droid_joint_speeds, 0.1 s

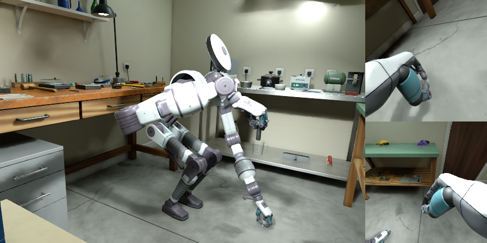R joints 39 76 22 132 82 -66 56, 635 -333 819, 6 52 -85, 99 -11 0, 3, tips 21 44 153, 23 79 154, 9 56 79. L joints 47 29 -51 74 -13 -24 53, 586 154 21, 5 0 -100, -96 29 -4, 5, tips 24 -38 133, 27 -72 135, 9 -55 82. Torso joints 142. Base. Camera 1001 -1444 1069, -57 80 -21, 81 59 4

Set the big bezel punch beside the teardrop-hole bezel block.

[0.00, 0.00, 0.00, 0.00, 0.00, 0.00, 0.00, 1.00, 0.000, 0.000, 0.000, 0.000, 0.000, 0.000, 0.000, 0.000, 0.000, 0.02, -0.06, -0.09, 0.10, -0.30, -0.48, -0.24, 1.00, 0.000, 0.000, 0.000, 0.000, 0.000, 0.000, 0.000, 0.000, 0.000, 0.000, 0.000, 0.000, 0.00]
